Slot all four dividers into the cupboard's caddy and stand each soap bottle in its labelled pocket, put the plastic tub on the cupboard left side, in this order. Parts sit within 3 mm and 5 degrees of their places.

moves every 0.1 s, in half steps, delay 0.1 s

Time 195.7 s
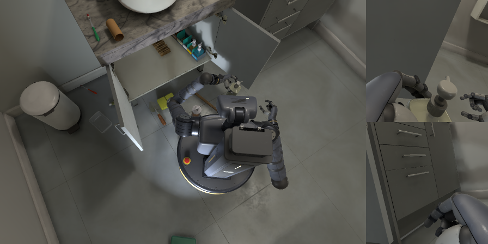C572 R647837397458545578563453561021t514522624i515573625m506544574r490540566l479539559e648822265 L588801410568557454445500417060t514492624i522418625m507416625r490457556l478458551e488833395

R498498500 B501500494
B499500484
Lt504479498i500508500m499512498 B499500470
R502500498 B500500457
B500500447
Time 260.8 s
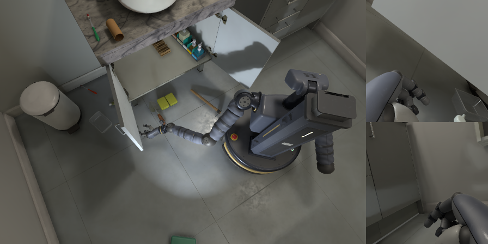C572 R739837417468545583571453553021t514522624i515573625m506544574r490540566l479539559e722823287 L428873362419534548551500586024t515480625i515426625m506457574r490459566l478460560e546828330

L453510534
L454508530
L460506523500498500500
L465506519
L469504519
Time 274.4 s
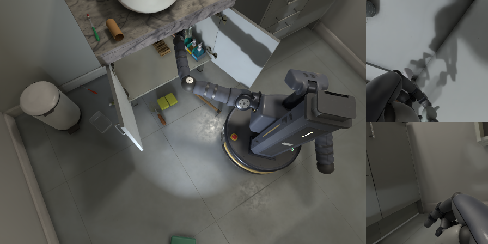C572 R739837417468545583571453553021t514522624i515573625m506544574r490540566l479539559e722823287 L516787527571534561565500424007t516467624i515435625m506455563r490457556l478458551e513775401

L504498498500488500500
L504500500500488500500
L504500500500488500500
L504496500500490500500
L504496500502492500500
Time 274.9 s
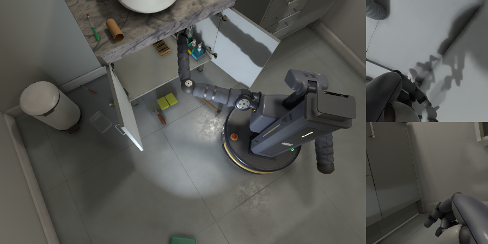C572 R739837417468545583571453553021t514522624i515573625m506544574r490540566l479539559e722823287 L517787527564535569573500432007t516467624i515435625m506455563r490457556l478458551e512779398

hold
L500500500500498500500
hold
hold
hold
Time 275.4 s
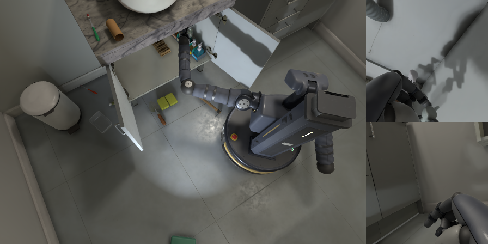C572 R739837417468545583571453553021t514522624i515573625m506544574r490540566l479539559e722823287 L517787527562534570575500434007t516467624i515435625m506455563r490457556l478458551e512779398

hold
L500500498
Re500500500 Le500510500
hold
Re500500500 Le502516502
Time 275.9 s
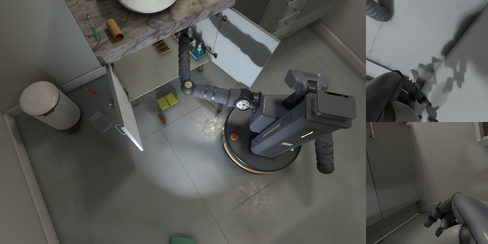C572 R739837417468545583571453553021t514522624i515573625m506544574r490540566l479539559e722823287 L517787527562534570575500434007t516467624i515435625m506455563r490457556l478458551e512780398

Le502522504
Le502524506
Le504532506
Le507540507
Le511548509
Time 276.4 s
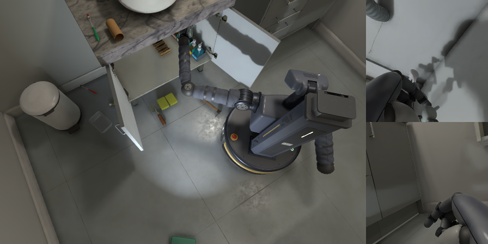C572 R739837417468545583571453553021t514522624i515573625m506544574r490540566l479539559e722823287 L517787527562534570575500434007t516467624i515435625m506455563r490457556l478458551e513787398

Le515556515
Le518554519
Le522554520
hold
hold
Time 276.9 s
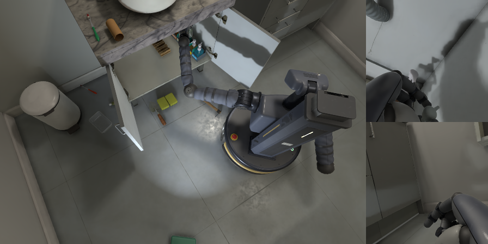C572 R739836417468545583571453553021t514522624i515573625m506544574r490540566l479539559e722823287 L517787527562534570575500434007t516467624i515435625m506455563r490457556l478458551e517801403

hold
hold
hold
hold
hold
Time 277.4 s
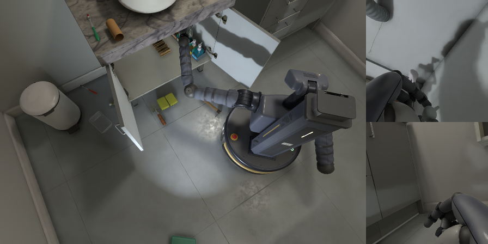C572 R739837417468545583571453553021t514522624i515573625m506544574r490540566l479539559e722823287 L517787527562534570575500434007t516467624i515435625m506455563r490457556l478458551e517802403

hold
hold
hold
L500502500
L500506500500502500500
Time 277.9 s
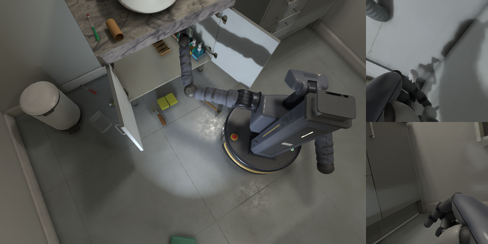C572 R739837417468545583571453553021t514522624i515573625m506544574r490540566l479539559e722823287 L517787527562534570575500434007t516467624i515435625m506455563r490457556l478458551e517802403

L500512500500506500500
L500516500500508500500
L500524500500508500500
L500528500500508500500
L500530500500508500500
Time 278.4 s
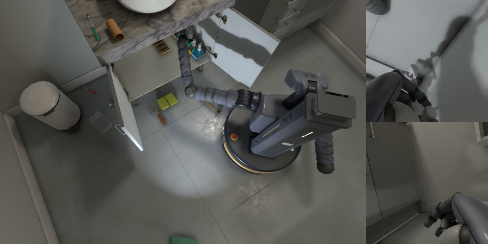C572 R739837417468545583571453553021t514522624i515573625m506544574r490540566l479539559e722823287 L517792527566534567571500429007t516467624i515435625m506455563r490457556l478458551e518804404

L500530500502508500500
L500532500502506500500
L500534500500504500500
L500536500
L500538500
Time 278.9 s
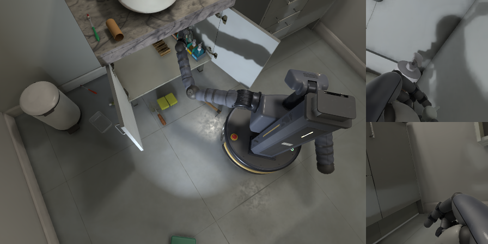C572 R739837417468545583571453553021t514522624i515573625m506544574r490540566l479539559e722823287 L517802527570534563567501425007t516467624i515435625m506455563r490457556l478458551e522811405

L500540498
L500542498
L500540500
L500536500
L500526500
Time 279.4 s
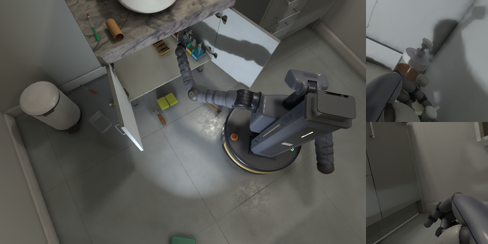C572 R739837417468545583571453553021t514522624i515573625m506544574r490540566l479539559e722823287 L517812527570534563567501426007t516467624i515435625m506455563r490457556l478458551e524816404

L500520500
L500510500
L500504500
hold
hold
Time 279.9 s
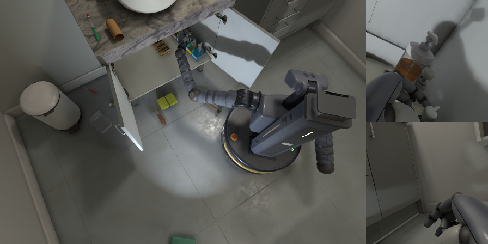C572 R739837417468545583571453553021t514522624i515573625m506544574r490540566l479539559e722823287 L517816527570534563567501426007t516467624i515435625m506455563r490457556l478458551e525818404

hold
hold
L500500500
L500502502
L500504502
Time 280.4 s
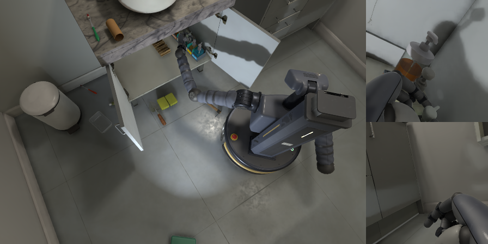C572 R739837417468545583571453553021t514522624i515573625m506544574r490540566l479539559e722823287 L517816527570534563567501426007t516467624i515435625m506455563r490457556l478458551e526818404

L500506500t501491497i501509498
Lt500497499i500503499
L500502500t500501500i500499500
Lt500502500i500498500
Lt500503500i500497500
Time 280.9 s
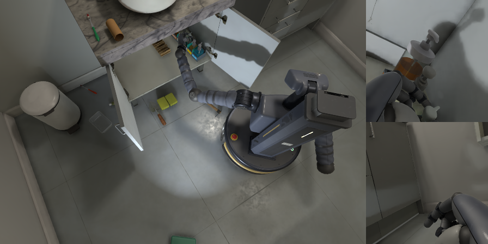C572 R739837417468545583571453553021t514522624i515573625m506544574r490540566l479539559e722823287 L517817527570534563567501426010t516469625i515433625m506455563r490457556l478458551e526819405

Lt500504500i500496500
Lt500507500i500496500m500501505r500502504l500502504
Li500499500m500502507r500501504l500501503
Lm500501507r500502507l501502505
Lm500500506r500500504l501500503
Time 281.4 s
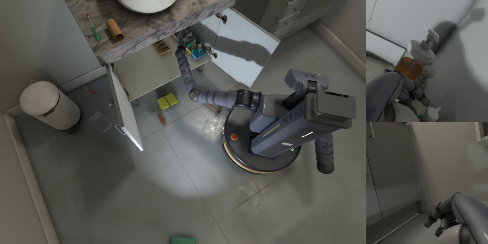C572 R739837417468545583571453553021t514522624i515573625m506544574r490540566l479539559e722823287 L517817527570534563567501426018t515476624i515429625m506457570r490459560l478460555e526819405

Lm500500502r500500503l500500503
Lm500500502r500500502l500500502
Lm500499502r500500502
Lr500500502l501500501
Ll501500501
Lt500495500i500503500r500501501l501501501
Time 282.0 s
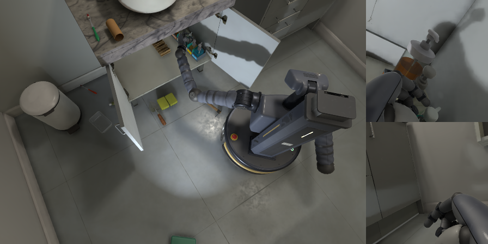C572 R739837417468545583571453553021t514522624i515573625m506544574r490540566l479539559e722823287 L517817527570534563567501426019t515477624i515430625m507456574r490459565l479460559e526819405

Lr500501501
Lt500495500i500503500
Lt500495500i500503500
Li500503500
Lt500496500i500504500
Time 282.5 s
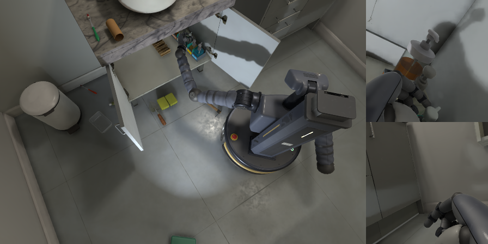C572 R739837417468545583571453553021t514522624i515573625m506544574r490540566l479539559e722823287 L517817527570534563567501426010t516470625i515434625m507456574r490460566l479461559e526819405

Lt499500500i500499500
Lt500496498i500503499r500500499
Lt500491497i501508498m500500497r500500497l500500498
Ll501500497
Lt501492498i501508498m500500497r500500497
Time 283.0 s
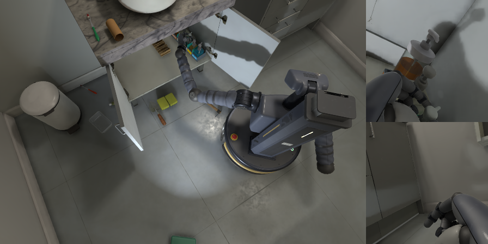C572 R739837417468545583571453553021t514522624i515573625m506544574r490540566l479539559e722823287 L517817527570534563567501426008t515468624i515435625m507456572r490460564l479461557e526819405

L500494500i501508498m500500497r500500497l501499497
L500492500t501491498m500500497r500500497
L500492500i501509498m500500497r500500497l500500498
L498496500m500500497r500499497l500500498
Lt501491497i501510497m500500497l500500498
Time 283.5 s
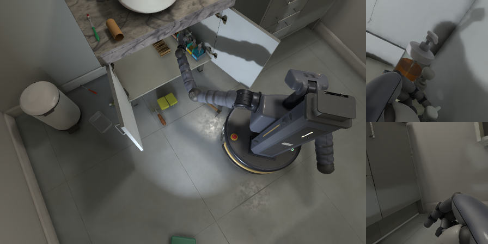C572 R739837417468545583571453553021t514522624i515573625m506544574r490540566l479539559e722823287 L517816527570534563567501426007t515468624i515435625m507456567r490460559l479461554e526818405

Lt501490497m500500497r500499498l500499498
Li502510497m500500497r500499498
L498498500m500499498l500499499
L498500500t502489497r499499499l500499499
L500502500
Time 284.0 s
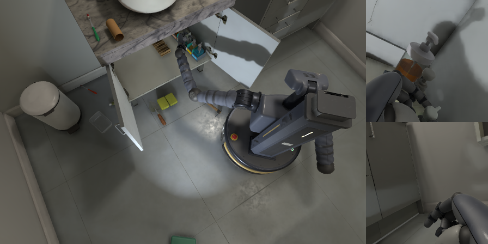C572 R739837417468545583571453553021t514522624i515573625m506544574r490540566l479539559e722823287 L517816527570534563567501426008t515468624i516435625m507455563r490458557l478459551e526818405

L500506500t502488497i502511497r500499499l500499499
L500506500t501491498i501508498
Lt500497499i500503499
L500500500t500501500i500499500r500501501l500501501
Lt500502500i500498500
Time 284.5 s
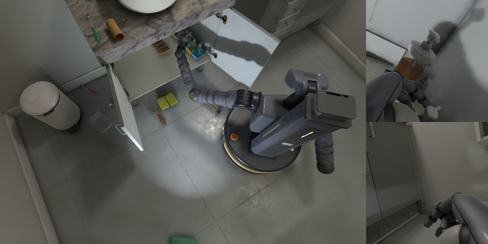C572 R739837417468545583571453553021t514522624i515573625m506544574r490540566l479539559e722823287 L517817527570534563567501426009t515468624i515434625m507455563r490457556l478458551e526819405

Lt500503500i500497500
Lt500504500i500496500
Li500498500
Lt500505500m500501505r500501502l501501502
Lt500504500m500502507r500501506l501501505
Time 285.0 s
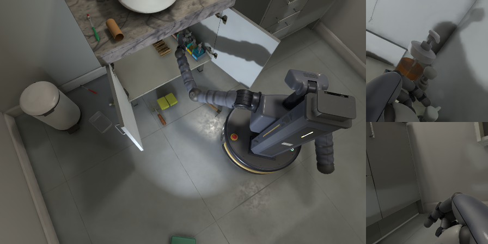C572 R739837417468545583571453553021t514522624i515573625m506544574r490540566l479539559e722823287 L517817527570534563567501426016t515473624i515430625m507455563r490459557l478459552e526819405

Li500499500m500501507l501501505
Lt500502500m499500506
Lr500500502l500500502
Lr500500502l500500502
Lm500500501r500500502
Lr500500502l500500502
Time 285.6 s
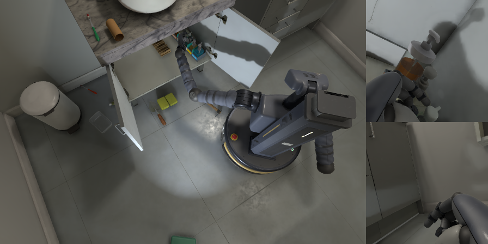C572 R739837417468545583571453553021t514522624i515573625m506544574r490540566l479539559e722823287 L517817527570534563567501426019t515477624i515429625m506457573r490460565l478461559e526819405

L500498500
L494494497
L487488491
L479482484
L474476476
L467468465498502502500
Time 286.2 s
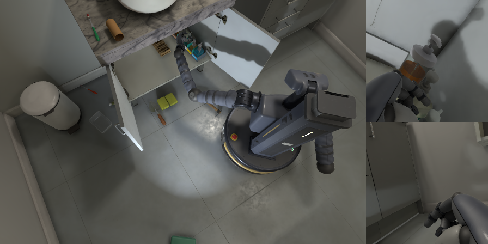C572 R739837417468545583571453553021t514522624i515573625m506544574r490540566l479539559e722823287 L514815525570534563567501426019t515477624i515429625m506457574r490460566l478461560e525818404

L462464451495506506500
L462464433489512513500
L469468416484518519500
L482476405482522522500
L494484404484520521500
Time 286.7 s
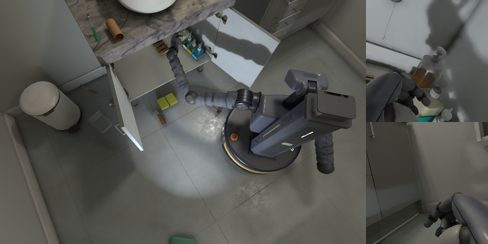C572 R739837417468545583571453553021t514522624i515573625m506544574r490540566l479539559e722823287 L504806509571545554561501421019t515477624i515429625m506457574r490460566l478461560e519811395

L503492421489514515500
L507498443495508506500
L505502469496504502500
hold
hold
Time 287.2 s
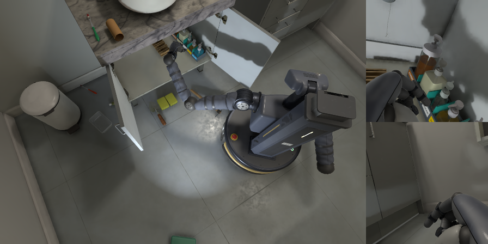C572 R739837417468545583571453553021t514522624i515573625m506544574r490540566l479539559e722823287 L505805491570557543552500415020t515477624i515429625m506457574r490460566l478461560e518813386

L500502500
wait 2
Lt500501500i500499500m500500501
Lt500508501i500490502m500501510r500501505l501501501
Lt500521502i501482502m498487534r499499525l502503513
Lt500529500i502472499m498458547r496473550l499491537
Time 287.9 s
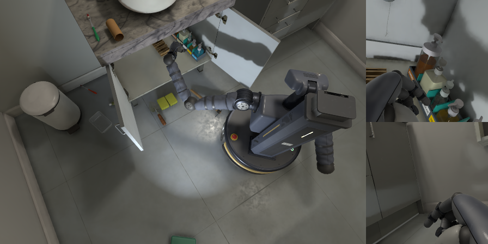C572 R739837417468545583571453553021t514522624i515573625m506544574r490540566l479539559e722823287 L505805491570557542552500414023t515479625i515425626m506458577r490460567l479461560e518813386

Lt500526497i505476497m498445537r496439548l493458546
Lm500457515r498441526l491438527
Lm500474502r501467504l495451505
Lr501485498l499476494
Ll501492496
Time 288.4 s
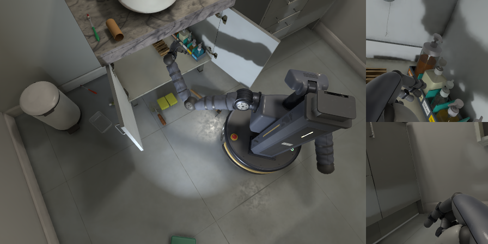C572 R739837417468545583571453553021t514522624i515573625m506544574r490540566l479539559e722823287 L505805491570557542552500414096t515512623i520394624m504400626r487401623l472406607e518813386

Ll500495497
hold
hold
L519504492496498496500t500492501i500506501m500503499r500503500l500504502
L541510485489496491500t500484501i500515501m500511499r500511500l500511505e502510476
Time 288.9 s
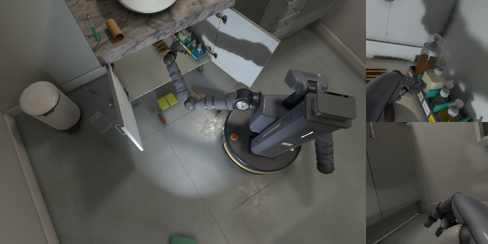C572 R739837417468545583571453553021t514522624i515573625m506544574r490540566l479539559e722823287 L505805491570557542552500414096t515512623i521394624m504394626r487393622l472399604e518813386

L564520477483496487500t500485501i500514501m500512500r500511500l500511504
L584524471479494488500t500487500i501512500m500513500r500511500l500512502
L591530466479494490500t500487500i500511500m500513500r500511500l500512501
L593532464479496492500t500486500i500511500m500512500r500511500l500512500
L591536462479496494500t500487500i500512500m500512500r500511500l500511500
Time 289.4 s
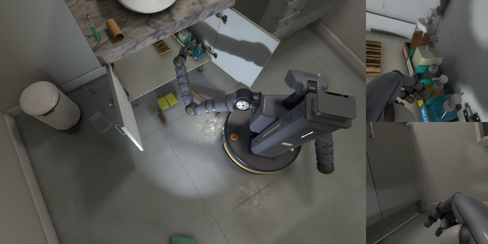C572 R739837417468545583571453553021t514522624i515573625m506544574r490540566l479539559e722823287 L523810484574557537555482419063t515491624i521415626m504412625r487410622l473417609e520818377

L589538462482496498500t500490500i500512500m500512500r500512500l500504500e509510465
L587544463482498500500t500497500i500505500m500511500r500512500l500503500
L585548461484500499500t500498500i500505500m500505500r500506500
L581552459486500501500t500501500i500501500m500499500r500505500
L577556459488500503500t501496499i500504499m500499500
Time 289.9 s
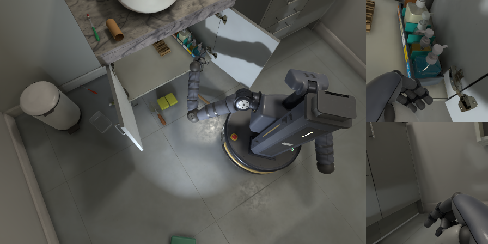C572 R739837417468545583571453553021t514522624i515573625m506544574r490540566l479539559e722823287 L548822473574561529557467425035t515478624i521429626m504429625r487427622l472427609e523823368

L573562458492502501500t500498500i500501500m500502500
L567568456494504501500t500497500i500502500m500502500
L561572457494506501500t500493499i500504500m500502500e528520451
L559574457498506498500t500499500i500501500e534518447
L558574455502506496500t500502500i500498500
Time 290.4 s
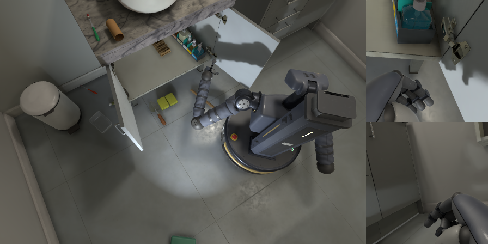C572 R739837417468545583571453553021t514522624i515573625m506544574r490540566l479539559e722823287 L567840461573564523556462427028t515474624i521433625m504430625r487430622l472428609e530828357

L560572453503508494500
L564568450505508490500
L568562448509510487500
L572556446513510483500
L574550446516512479500
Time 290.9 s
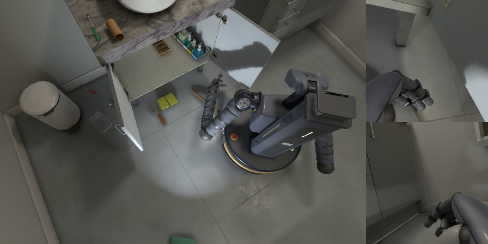C572 R739837417468545583571453553021t514522624i515573625m506544574r490540566l479539559e722823287 L585859448580557520548461421030t515476624i521431625m504430625r487430622l472428609e545834339

L572542450518512474500
L567534456516512473500
L549522466514510477500
L530514477511506485500
L515506489
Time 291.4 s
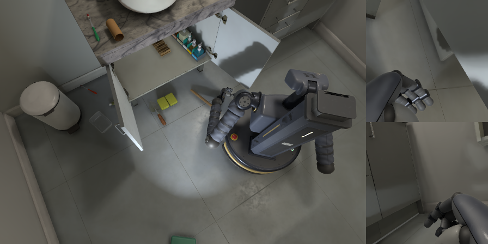C572 R739837417468545583571453553021t514522624i515573625m506544574r490540566l479539559e722823287 L604868434593533518530466411030t515476624i521431625m504430625r487430622l472428609e551829326

hold
L500500500500500498500
hold
hold
hold
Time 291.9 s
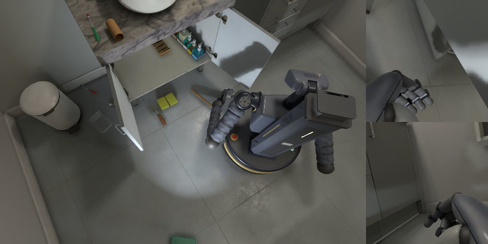C572 R739837417468545583571453553021t514522624i515573625m506544574r490540566l479539559e722823287 L605869433593531518529466411030t515476624i521431625m504430625r487430622l472428609e552829326

B496500494
B489500482
B482501469
R502500498 B475501457
L502500502 B469501448
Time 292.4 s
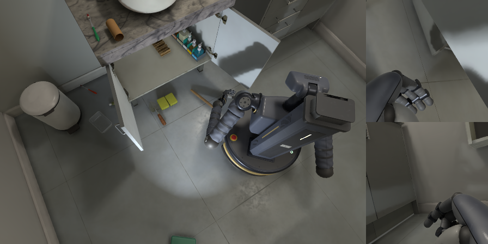C572 R741837408472545585573453549021t514522624i515573625m506544574r490540566l479539559e718823279 L608869431594531514524466409030t515476624i521431625m504430625r487430622l472428609e550829327

L502498500500502500500 B463502440
B460503432
R500498498 L500500500 B457503428
B455503426
B454503425
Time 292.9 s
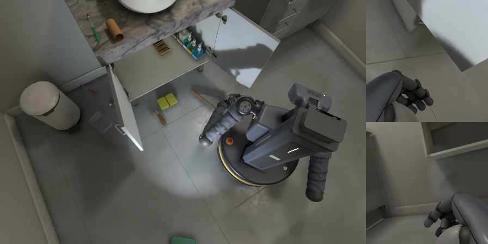C572 R746837364493545589583453531021t514522624i515573625m506544574r490540566l479539559e693823243 L623869418595531490501466406030t515476624i521431625m504430625r487430622l472428609e540829331

B455503426
B458503430
B462503436
B466502444
R500500502 B471502454
